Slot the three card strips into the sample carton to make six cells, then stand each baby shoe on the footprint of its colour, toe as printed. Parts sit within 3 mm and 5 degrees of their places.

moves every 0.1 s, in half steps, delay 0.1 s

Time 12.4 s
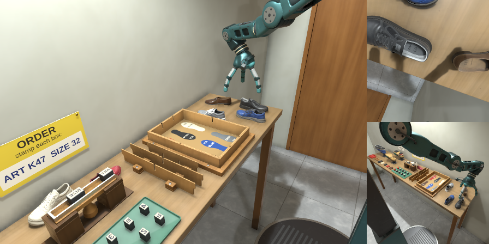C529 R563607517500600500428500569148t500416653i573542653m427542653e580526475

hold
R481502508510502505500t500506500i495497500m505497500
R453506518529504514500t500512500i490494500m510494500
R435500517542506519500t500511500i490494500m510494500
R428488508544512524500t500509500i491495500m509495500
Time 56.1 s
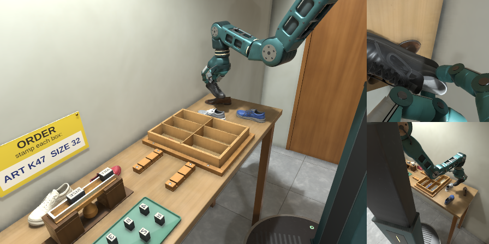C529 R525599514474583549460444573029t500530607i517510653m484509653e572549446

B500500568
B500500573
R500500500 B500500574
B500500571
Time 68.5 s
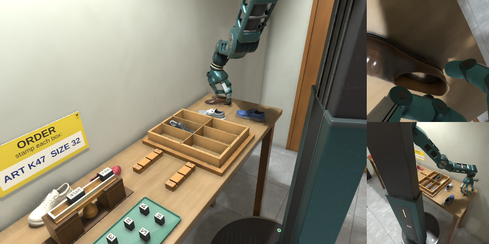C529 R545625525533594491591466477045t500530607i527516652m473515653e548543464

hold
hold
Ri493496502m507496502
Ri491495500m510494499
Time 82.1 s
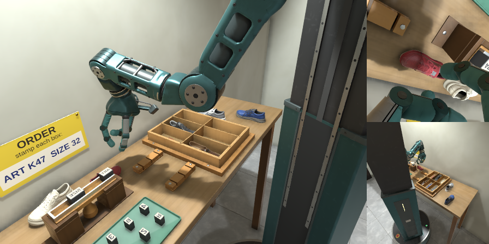C529 R444602402481594472446466423036t500530606i522513653m479512653e506551379

B510500500
hold
hold
hold
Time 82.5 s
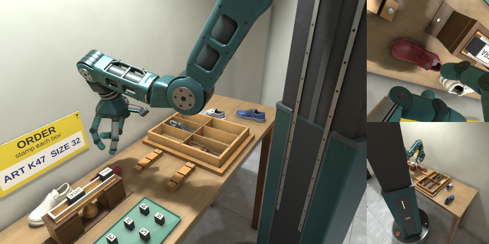C529 R439602399481594472447466423036t500530607i522513653m479512653e501551377

hold
hold
hold
hold
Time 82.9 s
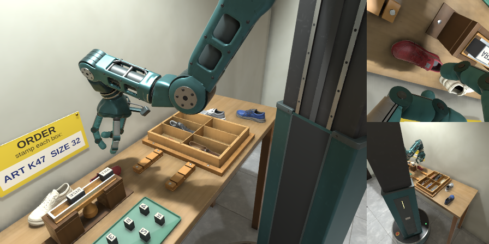C529 R439602400481594472446466423036t500530606i522513653m479512653e501551377

hold
hold
Ri503502500m497502500
Ri510506500
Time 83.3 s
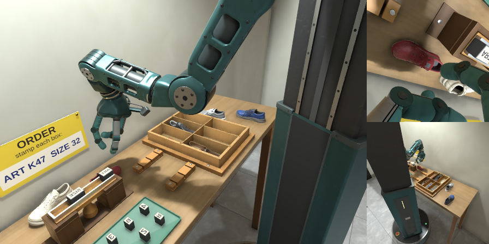C529 R440602400481594472446466423036t500530607i522513653m479512653e501551377

hold
Ri510506500
Ri511506500
Ri510506500
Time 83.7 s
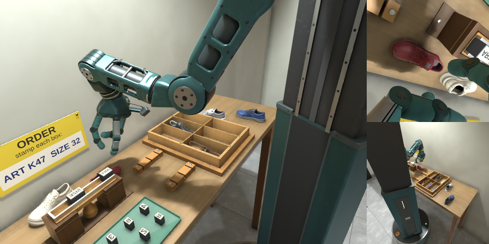C529 R439602400481594472446466423046t500530606i531518653m477514653e501551377

hold
hold
hold
hold
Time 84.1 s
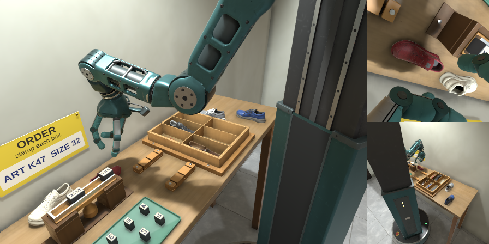C529 R439602400481594472446466423053t500530606i541524653m476514653e501551377

hold
R475518494498504498500
R451538488498508496500
R439550485498510496500
R441556485496510496500
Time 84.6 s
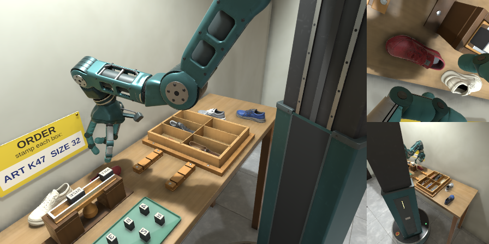C529 R433607398482594471443466425053t500530607i541524653m476514653e496549378

R459562489498508496500
R484566495
R500558498500502500500
R502544500
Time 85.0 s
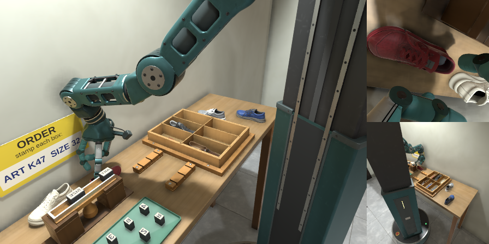C529 R426621396483594471439466428053t500530607i541524653m476514653e485540380

R502532500
R500524500
R500514500
hold
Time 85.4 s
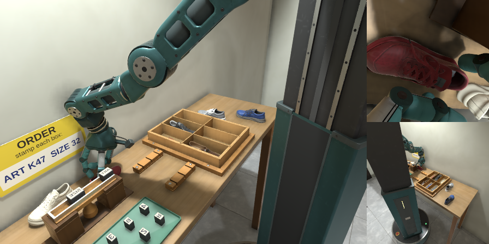C529 R426627396482594471439466429053t500530607i541524653m476514653e481536381

hold
hold
Ri491495500
Ri489494501
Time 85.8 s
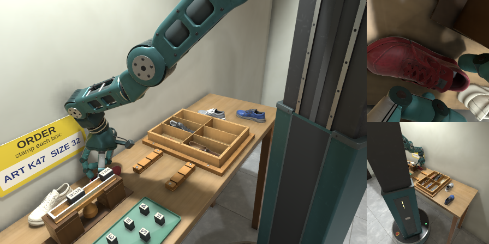C529 R426627396482594471439466429053t500530606i541524653m476514653e480535382

Ri489494501
Ri490494500
Ri489494499
Ri488493499
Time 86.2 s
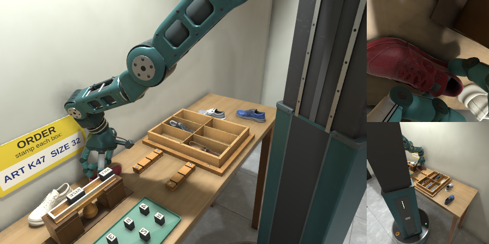C529 R426627396482594471439466429044t500530607i529517654m476514653e480535382

Ri489494498
Ri495497499
hold
Ri501501500
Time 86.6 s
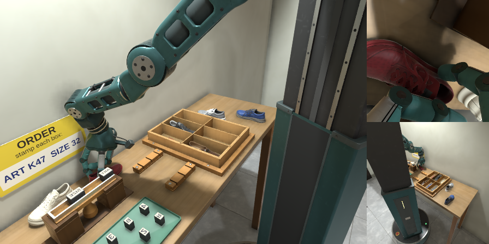C529 R426627396482594471439466429036t500530607i519511653m476514653e480535382

hold
hold
R496492494502512504500
R493486491507522507500
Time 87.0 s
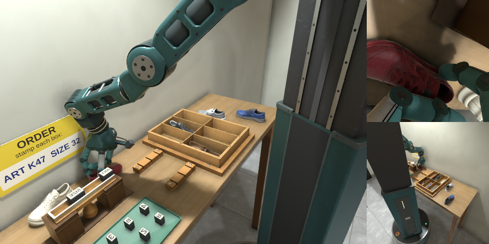C529 R426627396481594471438466429037t500530607i520512653m476514653e480535382

R497490492506518505500
hold
hold
hold
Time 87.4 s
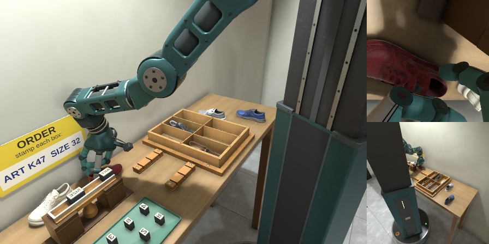C529 R425625395476594477432466435037t500530607i520512653m476514653e485541378

hold
hold
Ri491495499m507496501
Ri489494497m510494498
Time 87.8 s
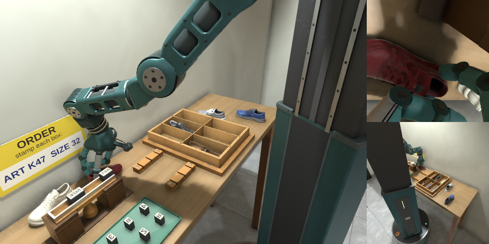C529 R425625395476594476432466435037t500530606i520512653m476514653e485541378

Ri489493497m511494498
Ri487492494m513492495
hold
hold
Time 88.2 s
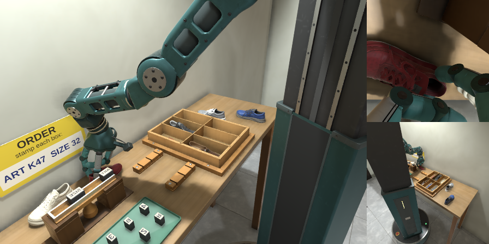C529 R425625395476594476432466435031t500530607i516509653m480511654e485541378

hold
hold
Ri489494495
hold
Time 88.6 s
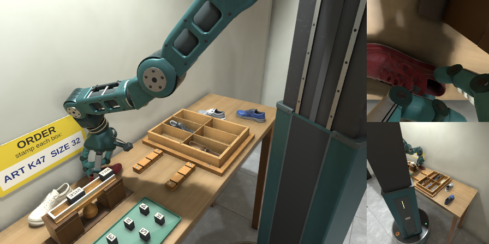C529 R425625395476594476432466435029t500530606i514508652m481511653e485541379

hold
hold
R502466500
R510434503
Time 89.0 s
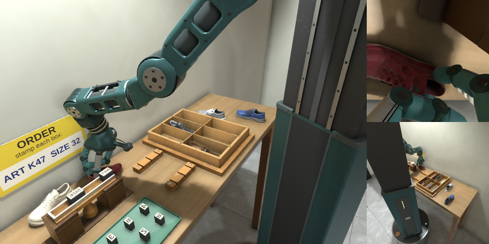C529 R425624395476594476432466435029t500530607i514508652m481511653e485541378

R539428515
R573440528
R594460542498504500500
R600480550498510500500
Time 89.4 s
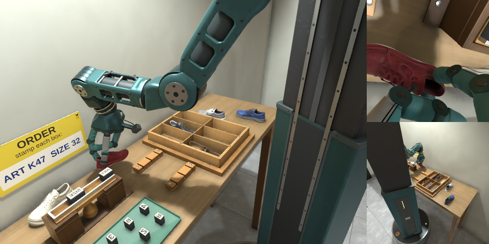C529 R437610401475594477432466436028t500530607i514508652m481511653e501551377

R584494543498530506500
R556498527499556516500
R540500517498570526500
R533500515497572532500
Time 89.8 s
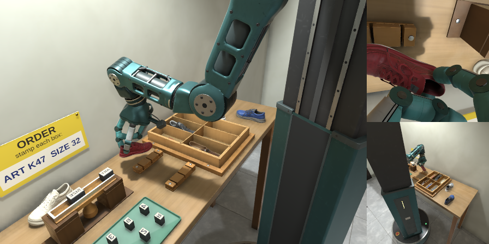C529 R450609408461591485419459458029t500530606i514508652m481511653e513556376

R531500513495568539500
R527500512493564543500
R527500514485564535500
R525498516472566524500
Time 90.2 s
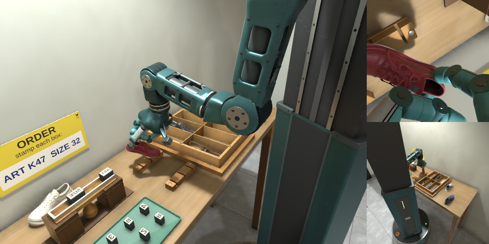C529 R456608411435576507424435501028t500530607i514508652m481511653e530561368

R524498518461566515500
R524500518455564510500
R524498518454564508500
R524498518454564504500
